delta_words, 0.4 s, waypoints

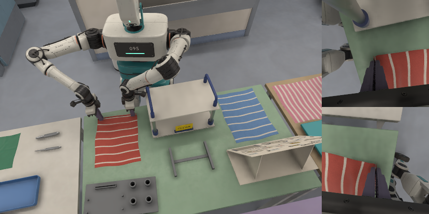R -431 1126 735, 10 99 1, -12 0 99, 3. L -235 1126 760, -4 100 -1, 13 0 -99, 3. Base. Camera 1142, -4 81 58, 100 5 0

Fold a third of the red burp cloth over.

R right 2 up 51 near 45 tipaway 2 close 3 L right 7 up 51 near 44 tipaway 1 open 2 B500500500
